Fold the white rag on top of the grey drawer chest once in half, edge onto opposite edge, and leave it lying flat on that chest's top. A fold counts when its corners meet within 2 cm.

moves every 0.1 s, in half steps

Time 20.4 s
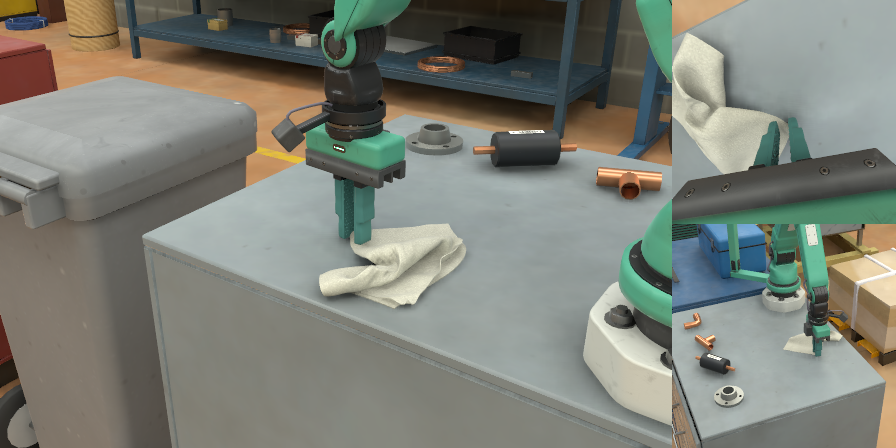C526 R504601442500600500428500570003

hold
hold
R500502500500500500500
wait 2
R502486512500510500500
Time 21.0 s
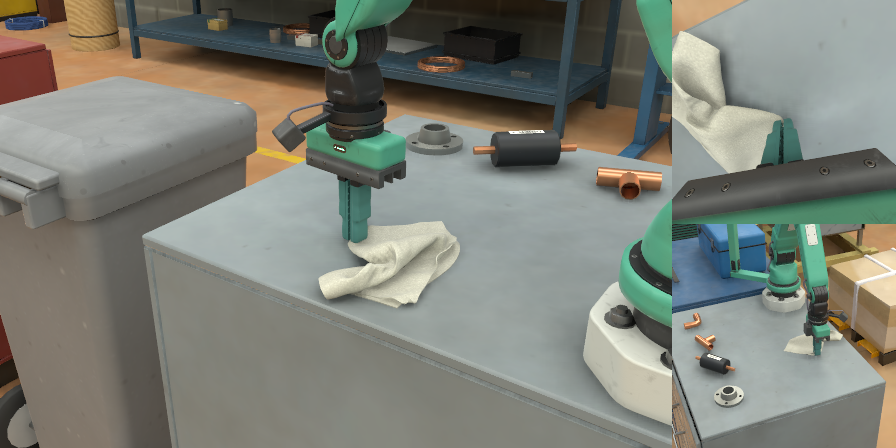C526 R504601442500600500428500570002

R505472524500522500500
R512458542500536500500
R521454554499544498500
R533460562500548500500
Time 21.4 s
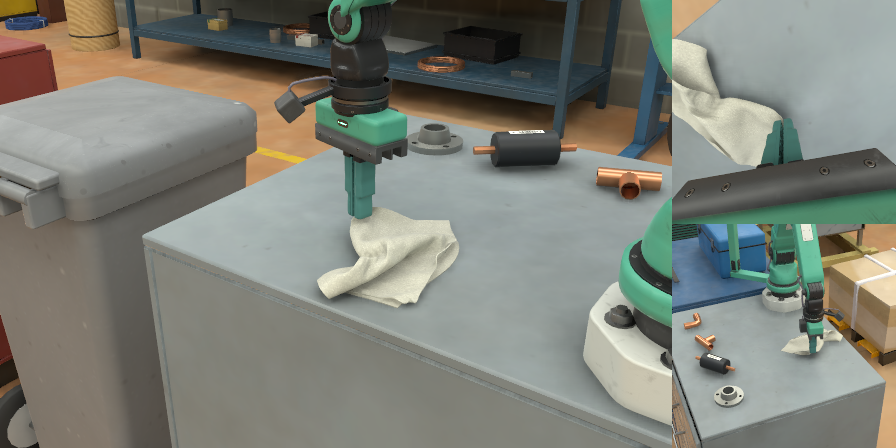C526 R506594449500600500443500582002

R541470568500550500500
R549486567500550500500
R555500564500552500500
R560514560500552500500
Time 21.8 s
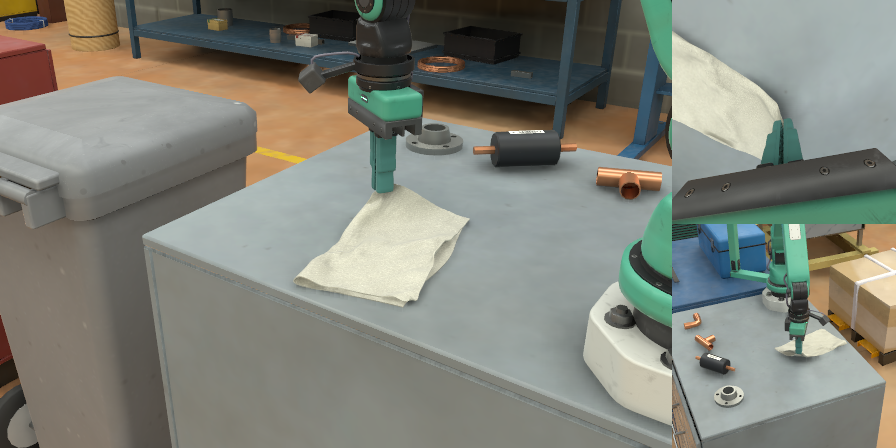C526 R514592460500600500468500595002

R560522556500550500500
R554526546500544500500
R543526535500536500500
R527518520
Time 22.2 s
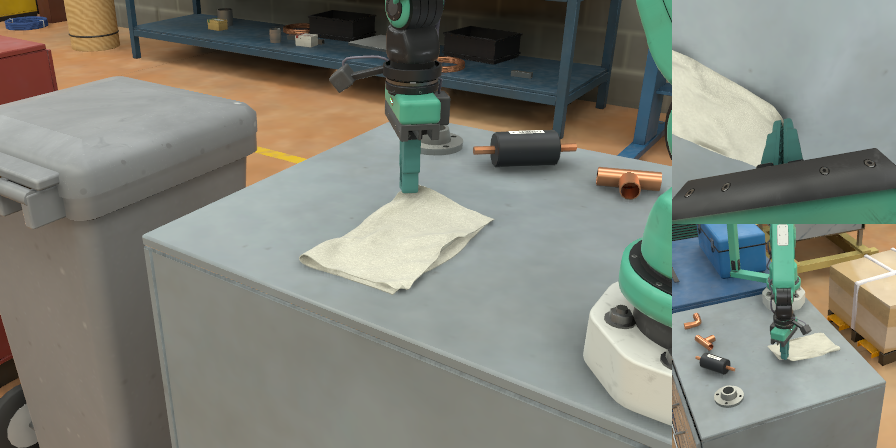C526 R522596467500600500492500600002

R514510509500512500500
hold
hold
hold
R501508508
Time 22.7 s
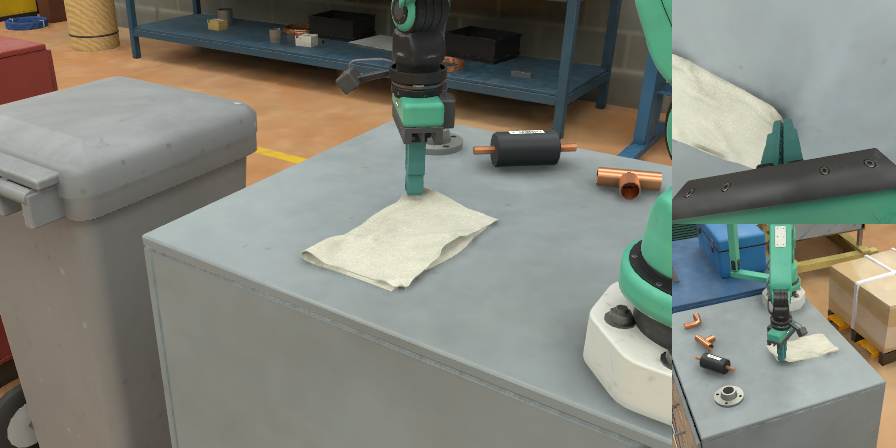C526 R524597468500600500495500600002

R501514514500500500526
R501516514
hold
hold
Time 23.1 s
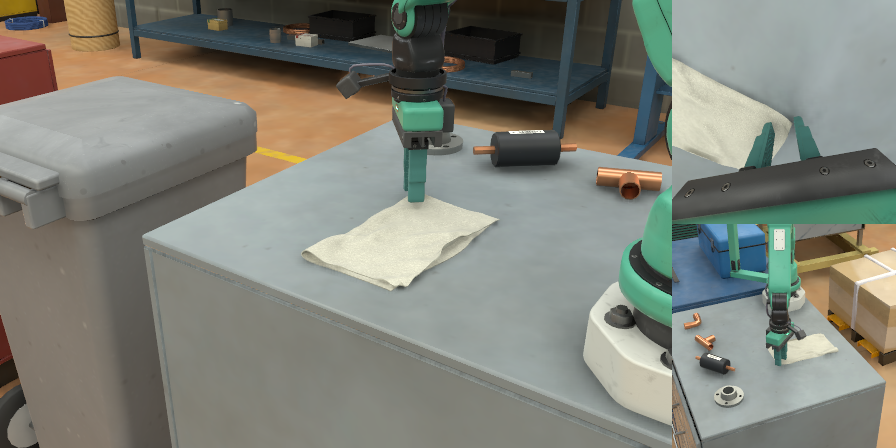C526 R524599469500600500495500600028

R500496500
R500472500
R499444503
R494414507
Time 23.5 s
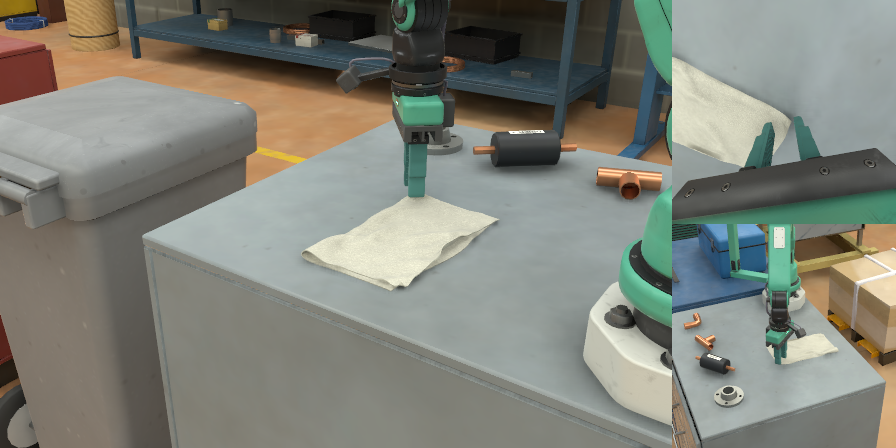C526 R524596470500600500495500600028

R489392511
R479384519
R470386527
R460414535
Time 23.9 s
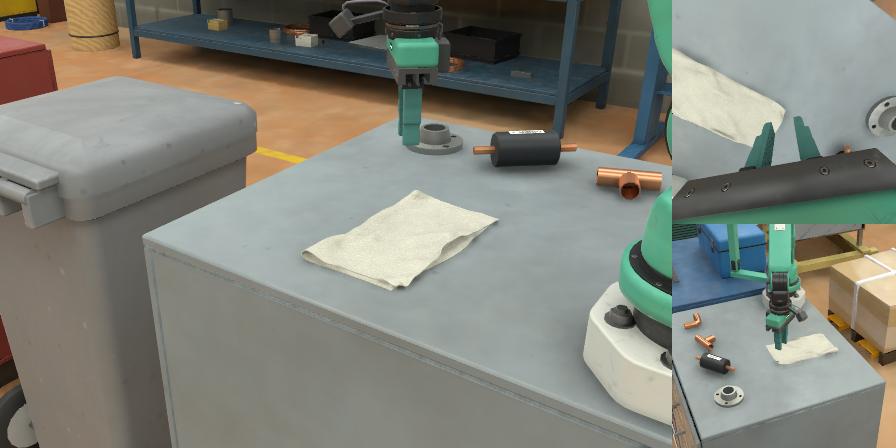C526 R521578472500600500495500600028

R456444536
R467474526
hold
R493498505
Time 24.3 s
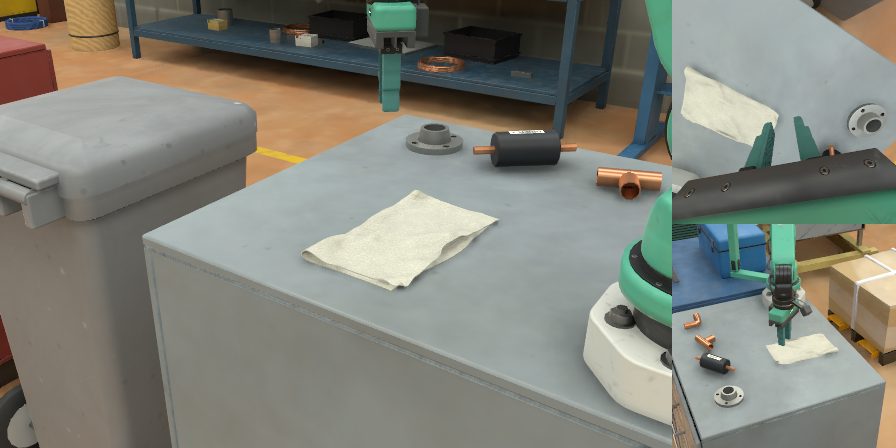C526 R515571477500600500495500600028

hold
hold
hold
hold
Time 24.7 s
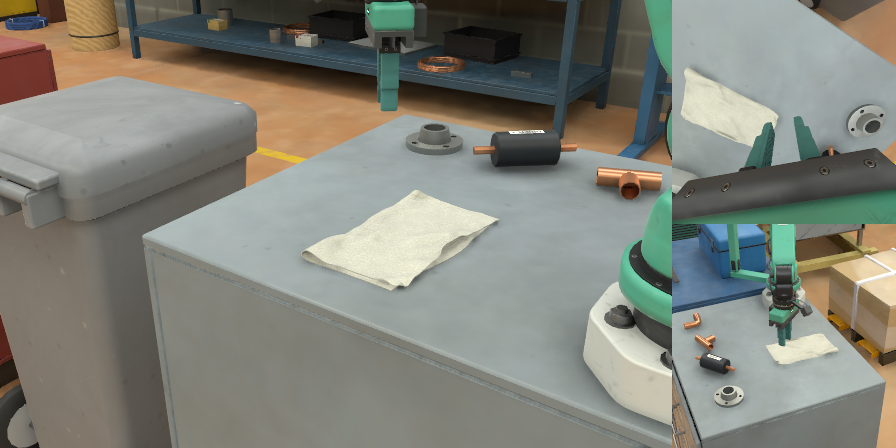C526 R515571477500600500495500600028

hold
hold
hold
hold
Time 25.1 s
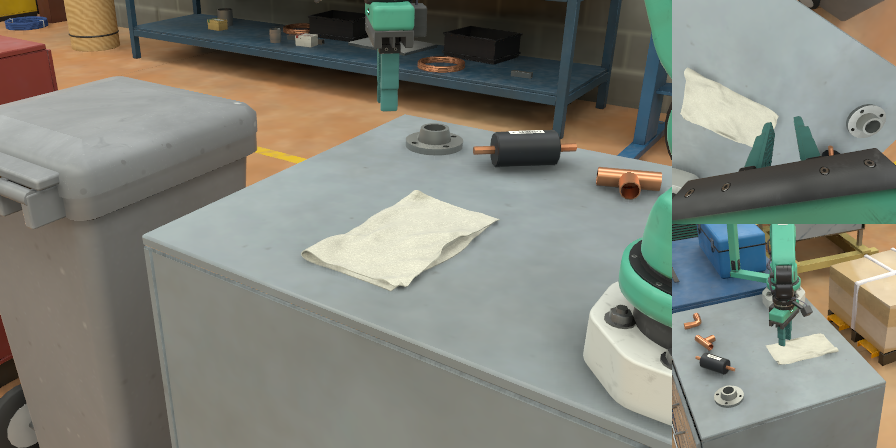C526 R515571477500600500495500600028

done
